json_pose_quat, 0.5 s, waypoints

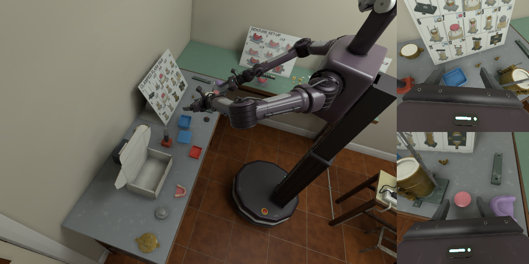R 641 -82 40, 61 46 -64, 60 -80 0, 65. L 620 283 158, 76 -4 -64, -5 -100 0, 86. Base. Camera 69 993 1039, 35 -52 -78, -77 -64 8
{"right": {"position": [0.641, -0.082, 0.040], "rotation": [0.134, -0.860, -0.289, -0.399], "gripper": 0.065}, "left": {"position": [0.620, 0.283, 0.158], "rotation": [0.012, 0.906, -0.022, 0.422], "gripper": 0.086}, "base": [0.000, 0.000, 0.000]}

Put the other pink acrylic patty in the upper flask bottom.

{"right": {"position": [0.660, -0.066, 0.020], "rotation": [0.133, -0.860, -0.289, -0.399]}, "left": {"position": [0.620, 0.283, 0.157]}}
